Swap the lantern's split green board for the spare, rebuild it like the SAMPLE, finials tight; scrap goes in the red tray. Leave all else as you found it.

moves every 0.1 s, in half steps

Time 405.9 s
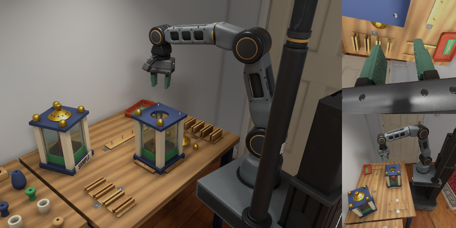C528 R494615523500600500402500520042e563558474

R548594566502386501500
R535614549502386501500
R527622536503392499500
R517626525503412499500
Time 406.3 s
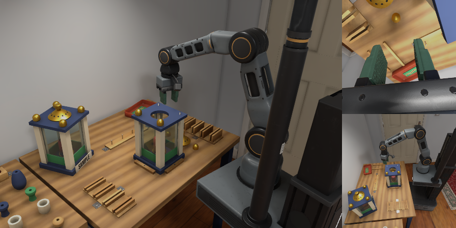C528 R501639532500600500417500444042e562560479

R514626519502436501500
R510624511500464500500
R506616506
R502594504
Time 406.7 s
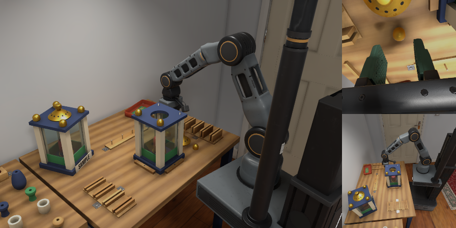C528 R503664535500600499432500426042e555565487

R502566501
R501534498
R500512500
R500500500502500501500
